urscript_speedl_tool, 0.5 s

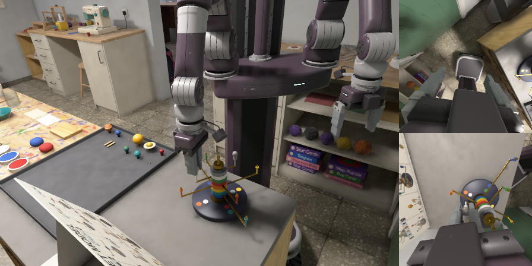R -40 461 587, 0 100 0, 45 0 89, 18. L 409 403 657, 0 100 0, -99 0 -14, 94. Base. Camera 621, -3 51 86, 100 6 0

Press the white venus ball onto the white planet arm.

speedl(in_tool([-0.001, 0.002, 0.017, 0.00, 0.00, 0.00]), a=5) # right
rq_move(255) # right
speedl(in_tool([-0.002, -0.001, -0.001, 0.00, 0.00, 0.00]), a=5) # left
rq_move(0) # left
set_base([0.000, 0.000, 0.000])
